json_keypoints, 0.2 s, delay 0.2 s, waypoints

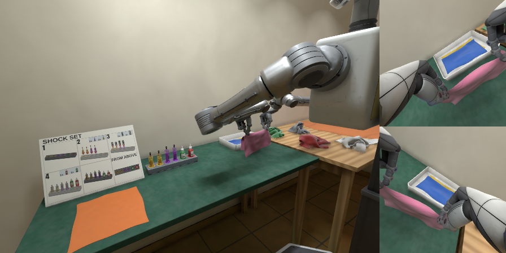R 515 -153 154, -19 9 -98, 98 -1 -19, 0, tips 18 46 132, 19 57 134, 7 48 67, -11 47 60. L 518 23 155, -19 -8 -98, -98 1 18, 0, tips 17 -40 134, 19 -55 135, 7 -48 68, -11 -46 60. Base. Camera -235 786 482, 87 -43 -25, -45 -89 -6
{"right": {"points": [537.1, -163.8, 271.4, 505.1, -153.1, 155.9, 524.7, -153.3, 152.1], "thumb": [17.9, 45.5, 132.3], "index": [18.6, 57.3, 133.9], "middle": [6.7, 48.3, 67.5], "ring": [-10.6, 46.7, 60.3]}, "left": {"points": [539.8, 32.5, 272.4, 507.7, 22.8, 156.7, 527.3, 22.5, 153.0], "thumb": [16.8, -40.1, 134.3], "index": [18.6, -55.0, 134.5], "middle": [7.3, -48.4, 67.5], "ring": [-10.8, -46.2, 60.1]}, "base": [0.0, 0.0, 0.000]}

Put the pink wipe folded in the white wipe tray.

{"right": {"points": [559.7, -202.7, 265.6, 530.5, -191.9, 149.3, 550.2, -192.1, 146.0], "thumb": [19.8, 66.8, 122.3], "index": [22.2, 34.9, 122.6], "middle": [6.7, 48.4, 67.9], "ring": [-10.6, 46.1, 60.4]}, "left": {"points": [562.7, -6.2, 267.0, 533.6, -16.2, 150.6, 553.3, -16.4, 147.4], "thumb": [19.8, -67.9, 121.7], "index": [22.4, -30.0, 121.5], "middle": [7.3, -47.9, 68.0], "ring": [-10.8, -45.7, 60.4]}, "base": [0.0, 0.2, 0.000]}
